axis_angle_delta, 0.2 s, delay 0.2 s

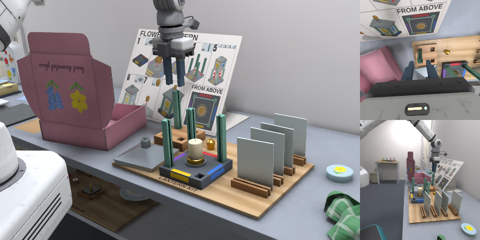R 654 -226 176, 0 0 -100, -52 -85 0, 32. Base. Camera -460 -426 488, 92 16 -35, 15 -99 -6

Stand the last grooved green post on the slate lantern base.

position: 0.0 0.0 -0.5; rotation: 0.13 -0.12 -0.98 0.1
base: 0.0 0.0 0.0
